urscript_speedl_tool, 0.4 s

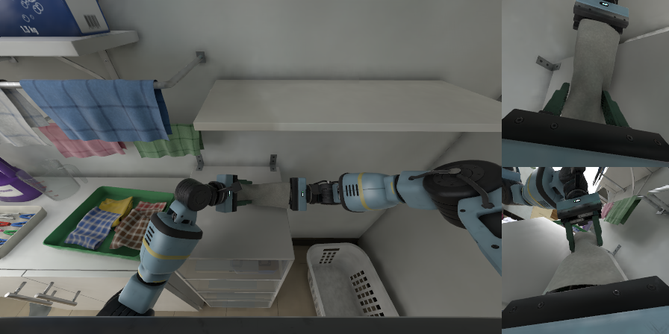R 67 467 367, -100 1 3, 2 -66 75, 39. L -10 463 368, 66 57 49, -2 66 -75, 56. Base. Head 0 43. Camera 1397, 0 68 73, 100 0 0

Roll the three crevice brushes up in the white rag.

speedl(in_tool([0.000, 0.000, 0.000, 0.00, 0.00, 0.00]), a=5) # right
rq_move(187) # right
speedl(in_tool([0.001, 0.008, -0.001, 0.00, 0.00, 0.00]), a=5) # left
rq_move(163) # left
set_base([0.000, 0.000, 0.000])
set_head([0.00, 0.00])
